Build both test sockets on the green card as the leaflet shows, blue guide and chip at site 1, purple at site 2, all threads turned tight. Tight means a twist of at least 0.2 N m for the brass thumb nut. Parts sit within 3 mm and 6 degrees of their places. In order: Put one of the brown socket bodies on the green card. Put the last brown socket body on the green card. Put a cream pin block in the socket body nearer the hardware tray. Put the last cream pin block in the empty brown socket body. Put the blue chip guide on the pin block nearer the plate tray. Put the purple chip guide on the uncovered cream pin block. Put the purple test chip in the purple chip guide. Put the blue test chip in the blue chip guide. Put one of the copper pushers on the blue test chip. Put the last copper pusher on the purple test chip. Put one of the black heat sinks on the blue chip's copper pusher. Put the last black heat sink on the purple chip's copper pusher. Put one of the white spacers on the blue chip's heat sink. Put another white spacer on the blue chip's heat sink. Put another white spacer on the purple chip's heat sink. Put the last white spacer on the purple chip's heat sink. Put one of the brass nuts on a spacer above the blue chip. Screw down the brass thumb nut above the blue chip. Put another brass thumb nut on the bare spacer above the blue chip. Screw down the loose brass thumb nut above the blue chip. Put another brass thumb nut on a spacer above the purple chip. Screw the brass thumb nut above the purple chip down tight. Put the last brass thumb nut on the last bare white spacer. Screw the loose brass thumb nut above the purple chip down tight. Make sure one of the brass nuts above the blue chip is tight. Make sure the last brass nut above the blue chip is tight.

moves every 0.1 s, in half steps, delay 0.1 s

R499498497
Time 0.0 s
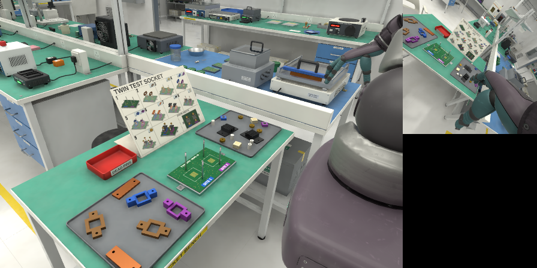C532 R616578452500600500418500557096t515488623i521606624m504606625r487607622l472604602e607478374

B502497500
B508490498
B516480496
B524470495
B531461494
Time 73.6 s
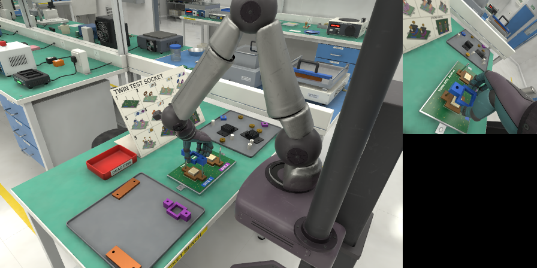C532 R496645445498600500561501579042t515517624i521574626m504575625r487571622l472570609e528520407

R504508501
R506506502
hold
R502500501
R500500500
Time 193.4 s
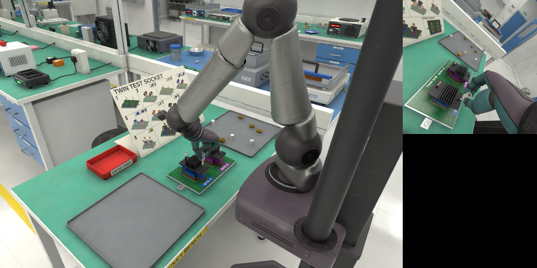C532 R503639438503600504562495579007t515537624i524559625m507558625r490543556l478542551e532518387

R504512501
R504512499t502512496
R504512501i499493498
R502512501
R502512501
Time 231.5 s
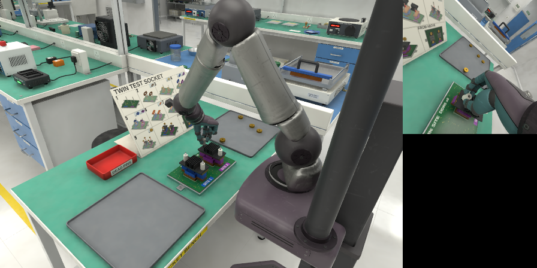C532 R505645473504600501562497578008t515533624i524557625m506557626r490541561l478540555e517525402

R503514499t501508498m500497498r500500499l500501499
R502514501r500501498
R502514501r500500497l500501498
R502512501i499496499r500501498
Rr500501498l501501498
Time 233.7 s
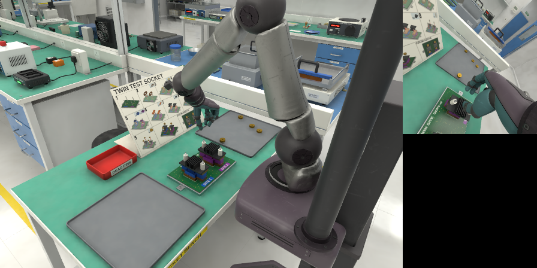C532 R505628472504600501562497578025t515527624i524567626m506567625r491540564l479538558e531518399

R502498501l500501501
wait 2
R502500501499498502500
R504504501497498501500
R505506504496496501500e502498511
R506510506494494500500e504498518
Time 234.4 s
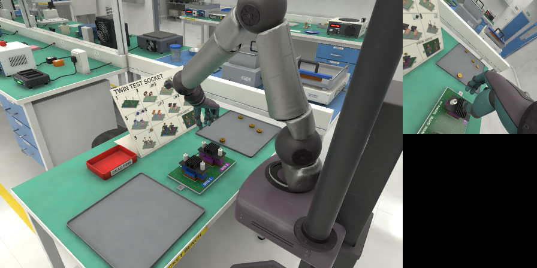C532 R505628473503600500561498579025t515527624i524567626m506567625r490540566l478539560e531518399

R507512509492490499500e507498524
R511514512490488499500e508500526
R512516513487486500500e509500529
R512518515487484500500e510500531
R511518517485482501500e513498536
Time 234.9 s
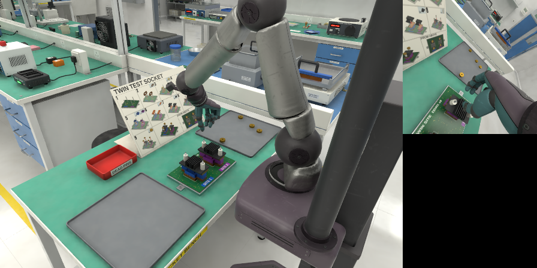C532 R506631475505600493554504584025t515527624i524567626m506567625r490540566l478539560e532518404

R513520517485480501500e516498540
R514520520484478503500e521498542
R516520521484476503500e525500543
R515518522485474505500e530500542
R517514523485474505500e533498544
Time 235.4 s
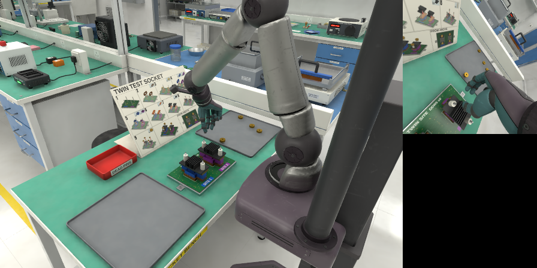C532 R508635478505598483542513590025t515527624i524567626m506567625r490540566l478539560e535517411

R517512525487472508500e538498543
R518510528488470509500e542498543
R517506529490470509500e545498539
R517502529494470511500e549500534
R518498532496470511500e553498531
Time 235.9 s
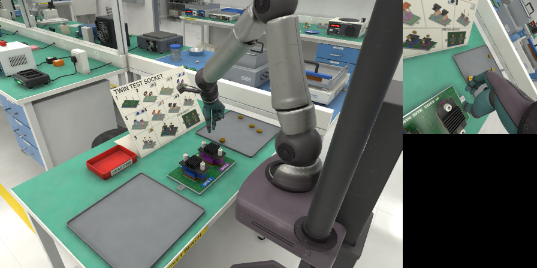C532 R512638483505597475522523595025t515527624i524567626m506567625r490540566l478539560e543517420

R518494532498468512500e556500528
R520488535500468511500e557498524
R521484535505470510500e557498518
R523480538507470511500e557498514
R523478536509472510500e556498509
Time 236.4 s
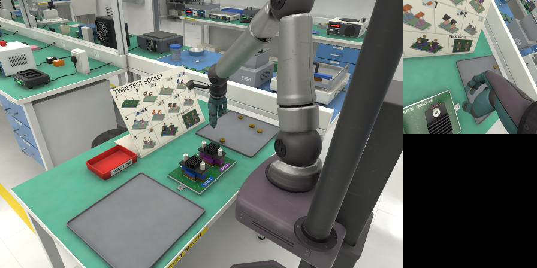C532 R515636490503597476499524597025t515527624i524567626m506567625r490540566l478539560e554517426

R523476536511472510500e556500505
R523472536512474508500e552500502
R526472535514476507500e549500498
R526470535515478505500e546498495
R525470530515480505500e542498494
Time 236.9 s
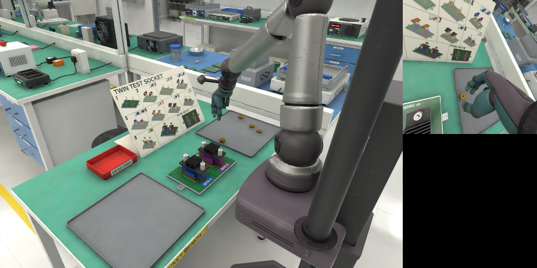C532 R520631498501599484479516597025t515527624i524567626m506567625r490540566l478539560e565517427

R524470528515482505500e539500492
R523472525514484503500e535500491
R522474523514486503500e531500492
R519476519512490502500e526500492
R516480516510492501500e522500493
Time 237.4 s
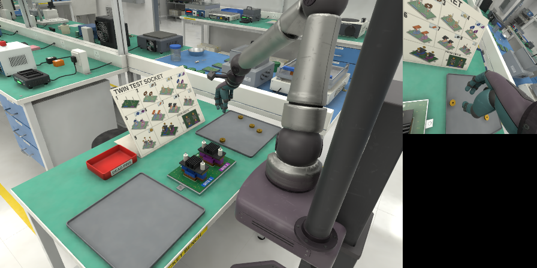C532 R524625505500600495466504594025t515527624i524567626m506567625r490540566l478539560e574516425

R512484513508492501500
R509488510506494500500
R507492505504496499500
R504494501
hold
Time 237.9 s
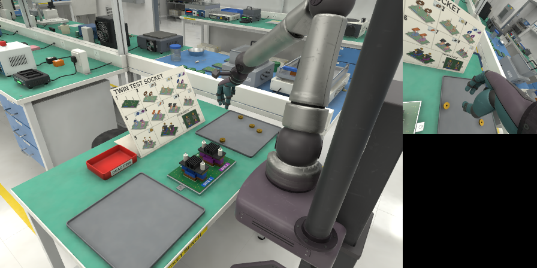C532 R526623507500600500463500593025t515527624i524567626m506567625r490540566l478539560e577517424

hold
hold
R503522499t500492501i500508500m500508500
R502548501
R501578498t500493500
R500592500
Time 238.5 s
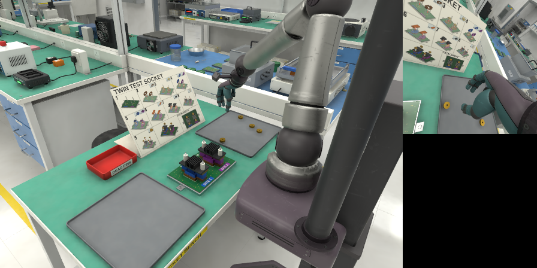C532 R526627507500600500463500593038t515520625i524574626m506574625r490540566l478539560e575517426

R499598497
R499594497
R501590496502500501500
R503584499
R504572499e404540538
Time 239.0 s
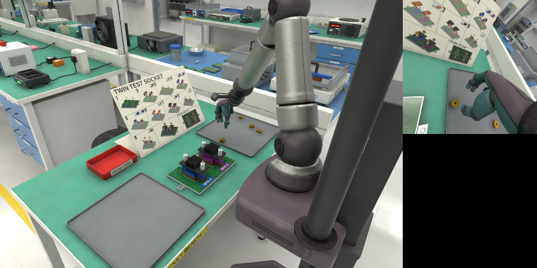C532 R526647507500600499463501593041t515519624i524575626m506575625r490540566l478539560e556521435

R504560501e432538535
R506542502
hold
hold
R501502498
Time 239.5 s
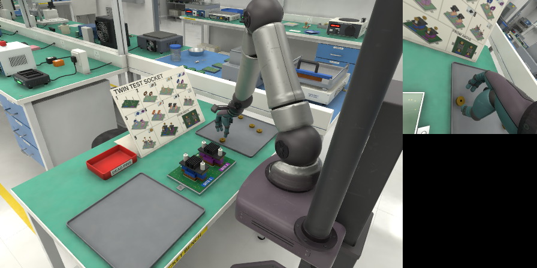C532 R526657508500600500463500593041t515519624i524575626m506575625r490540566l478539560e542528442

R501500498
hold
R501502498
R501514498
R501530498
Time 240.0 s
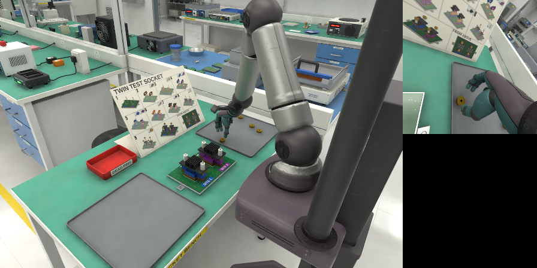C532 R526658507500600500463500593041t515519624i524575626m506575625r490540566l478539560e541528442

R501540498
R501540498
R503534497
R503524497
R503514499
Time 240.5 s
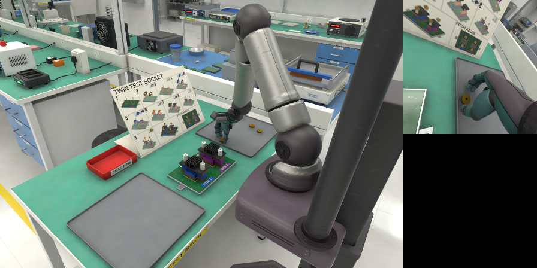C532 R526665507500600500463500593041t515519624i524575626m506575625r490540566l478539560e536533446

R501506498
hold
hold
Rt501508500i500492500m500493500
Rt501512500i500487500m500488500
Rt500512500m500488500
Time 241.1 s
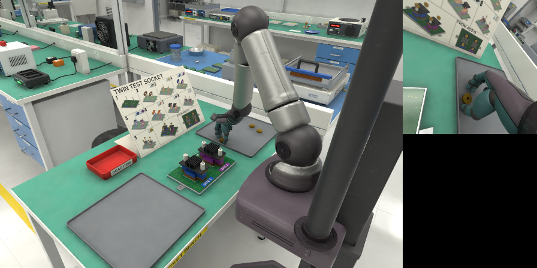C532 R526666507500600500463500593034t515522624i524572626m506571625r490540566l478539560e534534447

Rt500509498i499494498m500496498r500501499l501500499
Rt502521493i498490496m500491496r500501498l501500497
Rt503530487i497485494m499487493r500500497
Rt503529488r500500497l501500497
Rt503525491i498486496m499489496r499500497l500500497
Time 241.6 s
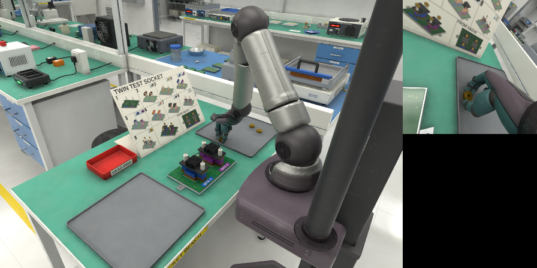C532 R526666507500600500463500593017t515531623i523564625m506563624r491540564l479539557e534534447

Rt503523492r499500497
Rt503524491r500500497l500500498
Rt502523492i498487496m500490496r500501497l500501498
Rt502520492i498488496m501492496l501501498
Rt502518494i499490497m501493497r500501498l500501498
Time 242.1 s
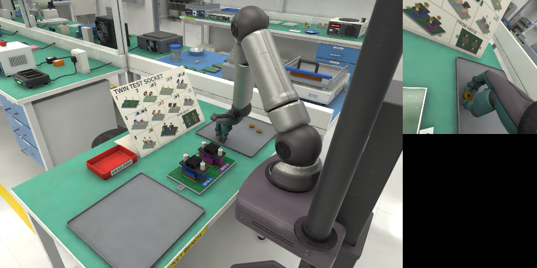C532 R526666507500600500463500593017t515531624i524564625m505563624r490540559l479540553e534534447

R503488499t502517494r500501498l500501498
R503468499
R499438496t501514496i498491498m499494498l500501499
R499412491500498500500t501511497i498493498m499495498r499501499
R493398472500496500500
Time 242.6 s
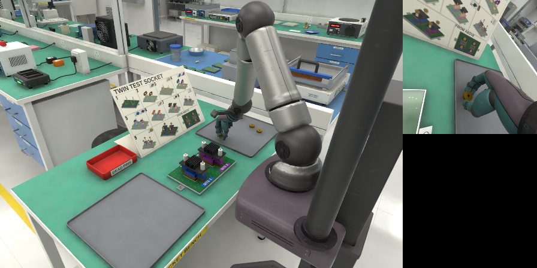C532 R526661507500600500463500593018t515530624i524564626m506563625r490542557l478541551e537531445

R486396450500492500500r500501499
R477404426500490500500m500496499r500501499
R471410413500490500500
R467426401500490500500t502516495i499491497m500494498
R466446392500490500500t502518494i499490497m500493497
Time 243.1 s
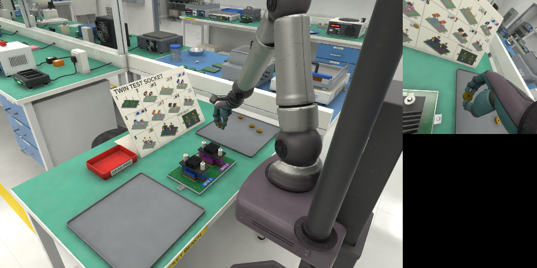C532 R522641495500600500458499591019t515530624i523564625m506564625r490543556l478542551e552517427

R466470392498492499500t502520493i499489496m500492496
R468490404497492501500
R474502419497494501500t502518494i498490497m500493497
R477508426499494502500t501513496i498492498m500495498
R478510431500494500500t501514496
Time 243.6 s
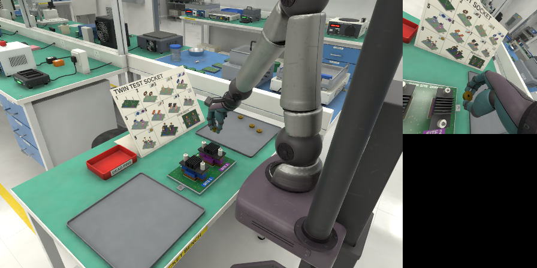C532 R516636475500600500453500588018t515531623i524564625m506563624r490543556l478542551e555512408

R478508431500494500500
R478508431
R477508433500494500500
R478508431
R480508431500494500500
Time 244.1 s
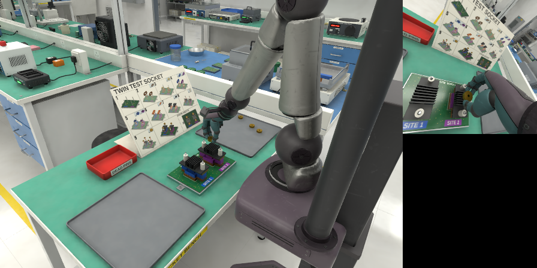C532 R511638460500600500450500586018t515530624i523564625m506563624r490543556l478542551e549512395

R478506431500494500500
R476508424499494502500
R474508417500492500500
R476508419
R478506431500494500500
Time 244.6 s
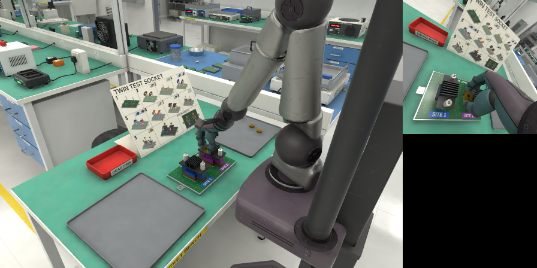C532 R506639446500600500446500584018t515530624i523564625m506563624r490543556l478542551e547513385

R484504454
R492502476
R499502491
hold
hold
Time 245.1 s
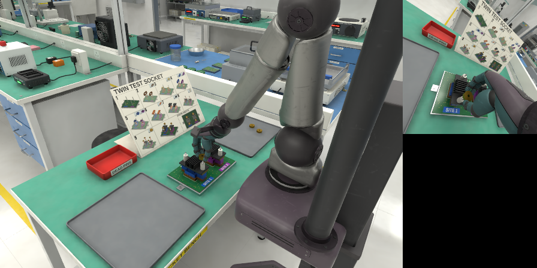C532 R503640438500600500445500583018t515530624i523564625m506563624r490543556l478542551e546515376

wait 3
R501500503
hold
hold
Rt501514496m500496499
hold
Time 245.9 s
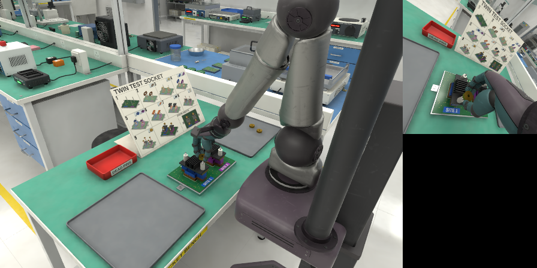C532 R503640439499600500445500583018t515530624i523564625m506563624r490543556l478542551e546515376

hold
R504500501
R504504499499500502500
R504508499497498503500e502496524
R504510499t501512496m500495498e497496527
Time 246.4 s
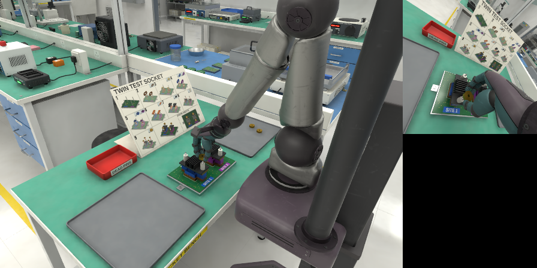C532 R504641439499600500445500583019t514531624i523564625m506564625r490543556l478542551e546515377

R502512501e492498523
R502512501500500500500e485500514
R502512501t502514496
R502510501i499491497m500494498
R502510501500508500500t502515496
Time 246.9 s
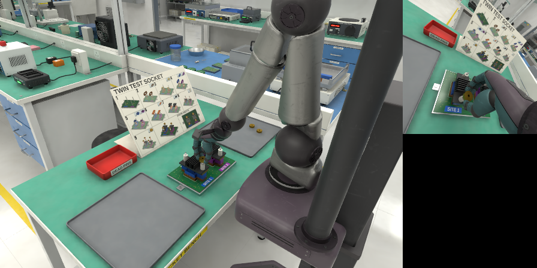C532 R504643438498600499444500583019t514530623i523564625m506564625r490543556l478542551e544515381

R504508501500532500500
R502504501498556499500
R502498501500498500500t502517495
Rt502518494i499490497m500494498
R502498501m500493497
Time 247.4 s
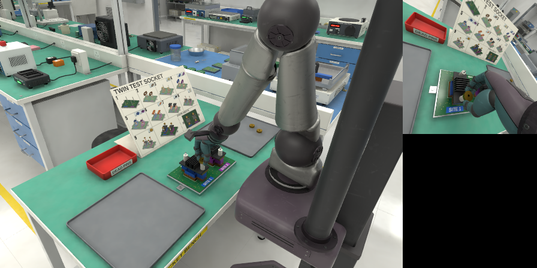C532 R504644438499600499460501592018t514531624i524564625m506564625r490543556l478542551e537519371

hold
hold
hold
Rt502516495i498491497m500494498
Rt501507498i499496499m500497499
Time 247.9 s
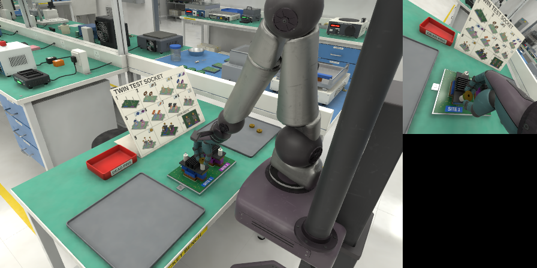C532 R504644438499600499448500585018t515531624i525564625m506563625r490543556l478542551e541516379

Rt500499500i500501500m500501500
Rt500497500i500503500m500503500
R502500501t500496500i500504500m500504500
Rt500489500i500511500m500511500r500499502l500499501
Rt501489500i500509500m500510500r500498506l501498505
Rr500499505l500499504
Ri499502500r500499503l500499503
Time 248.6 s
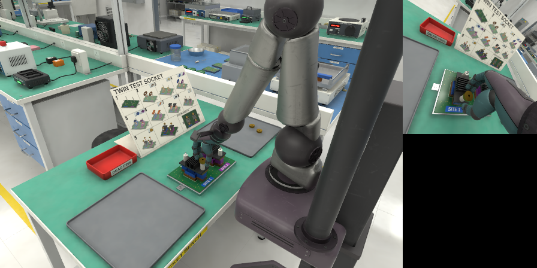C532 R504644438499600499448500585039t515521624i524575625m506574625r490542558l478541552e541516380

Rr500500502l501498503
Rr500500502
R482502509r500500502l501499503
R457506519503500499500r500500502
R444508533r500500502
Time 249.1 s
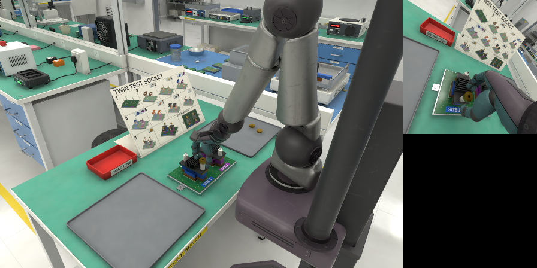C532 R501645439499600499448500585045t515517624i524576625m506576625r490541563l479538558e538516380

R449506541r500500502l500501501
R473502548
R500498553500500500500t499504500r500499501
R527498544t498504501
R545500529t495504500i501508501
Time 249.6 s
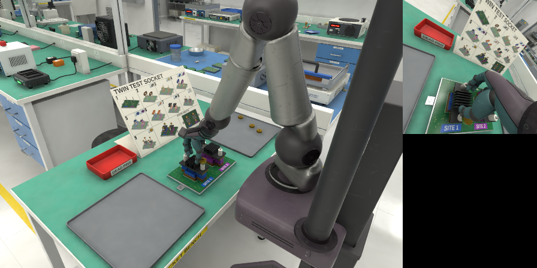C532 R495645447499600500448500585042t520516624i523571625m506576625r490540566l479539559e532518385

R553502500t492501500
R550502473t492498500i500501500
R529500455t494493501i500499500
R505500449t498491501i500499500
R479500459t501491501
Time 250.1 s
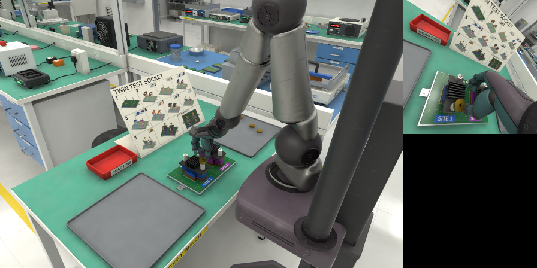C532 R503645446500600500448500585039t509523624i524577625m506576625r490540566l479539559e537516388

R463500474t505493501
R454500499t508496501
R457500521t510501500
R475500540t509506500
R498498552t506510500
